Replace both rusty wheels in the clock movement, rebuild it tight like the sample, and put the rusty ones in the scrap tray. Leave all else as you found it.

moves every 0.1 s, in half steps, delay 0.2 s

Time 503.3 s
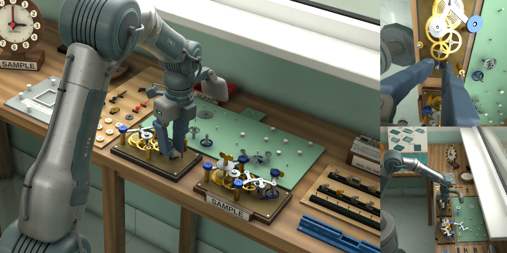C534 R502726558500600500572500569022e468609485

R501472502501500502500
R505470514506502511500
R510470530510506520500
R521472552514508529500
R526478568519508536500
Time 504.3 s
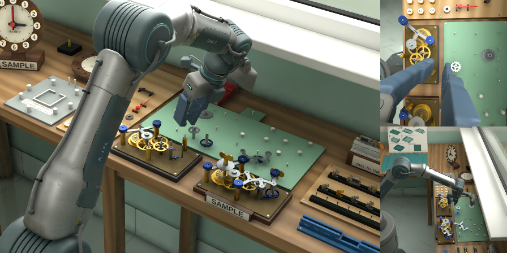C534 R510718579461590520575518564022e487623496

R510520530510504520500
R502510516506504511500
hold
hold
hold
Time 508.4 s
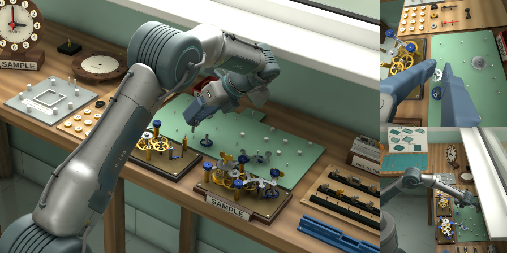C534 R511720585445579527571528564018e493629499

R449472436500484500500
R452484436498484501500
R460494447498488501500
R471498462498492501500
R482498479
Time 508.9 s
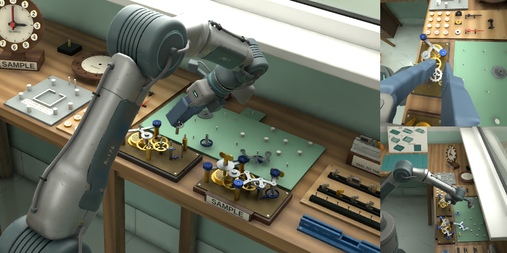C534 R500714571442579521563528572018e487620491

R492498493500498500500
hold
R499498498
hold
hold
hold
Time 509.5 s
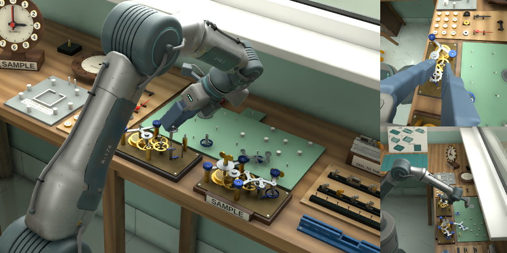C534 R497714567441579519561528574018e484617488

R499502498
R499506498
R497508500
R497506500
R497506500
R499504498
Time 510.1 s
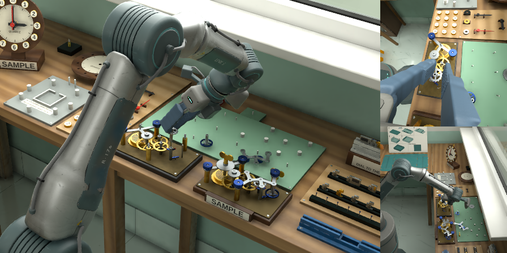C534 R497716567441578519561528574018e485618489

hold
hold
hold
R497504500
R497512500
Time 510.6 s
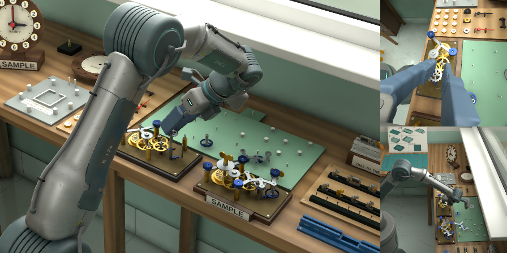C534 R497717567441579519561528574018e485618489

R499520498
R498524497
R498524497
R499532498
R499524498
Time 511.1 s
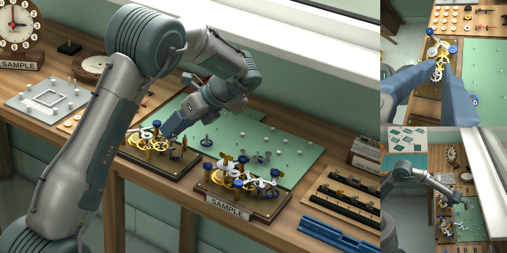C534 R497721567441579519561528574018e486619490

R499512498
R499504498
hold
hold
R499498498500500500510
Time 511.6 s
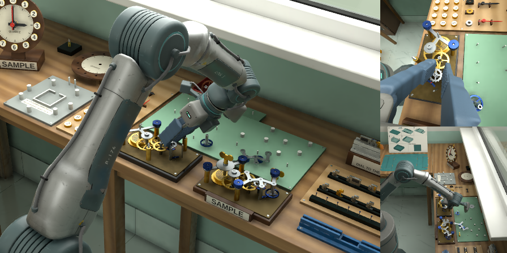C534 R497726567441579519561528574018e487621492

hold
hold
hold
hold
R495500496500500500493
R496500498
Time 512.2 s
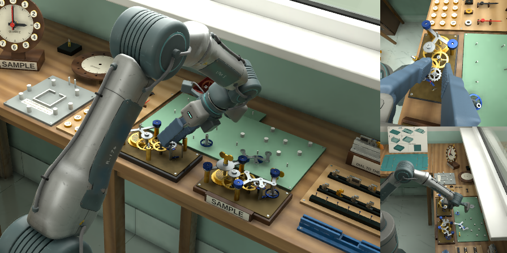C534 R498726567441578519561528574027e487621492

hold
hold
hold
hold
hold
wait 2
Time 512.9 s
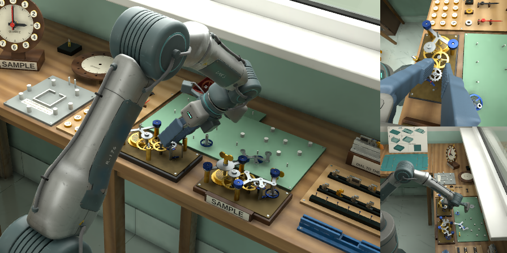C534 R497726567441578519561528574020e487621492

R500492500
R501486502
R501482502
R501482502
R500482503
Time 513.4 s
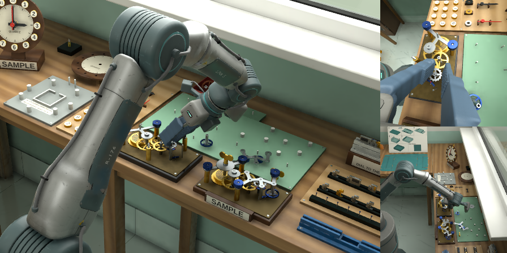C534 R498725568441578519561528574020e487621492

R498482501500498497494
R500478500501496494500
R504472499503492490500
R508476501504482479500
R511486502508472467500
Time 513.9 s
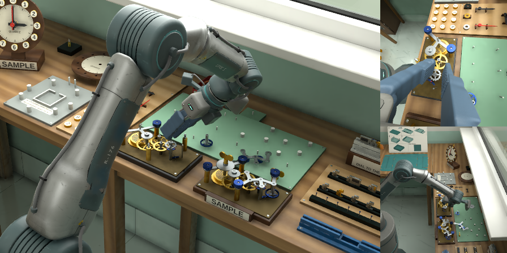C534 R498720568443580518561526575015e485619490

R515490504509462458500
R521490502507456452500
R525494504502452449500
R526496505498450451500
R524498505496454458500
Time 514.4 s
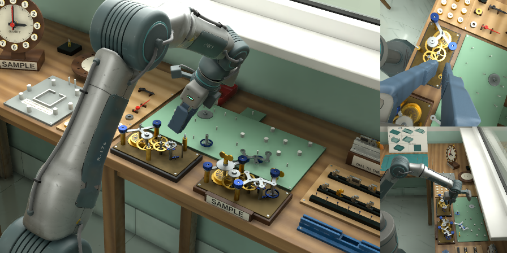C534 R503717569465593511542505591014e479615489

R522498503494462465500
R533502508495474476500
R546508515498486487500
R556520518500494493500
R553528518
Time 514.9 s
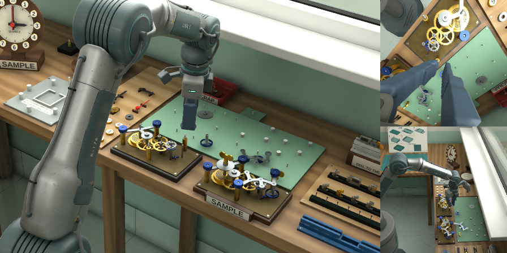C534 R510717571497600500505500600014e473615492

R544528515
R531520512
R515508504
R503500500
hold
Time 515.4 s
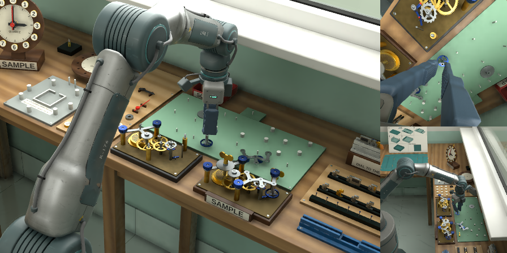C534 R523724576500600500503500600014e480622499

hold
hold
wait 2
R499502498
R499508498
R499520498
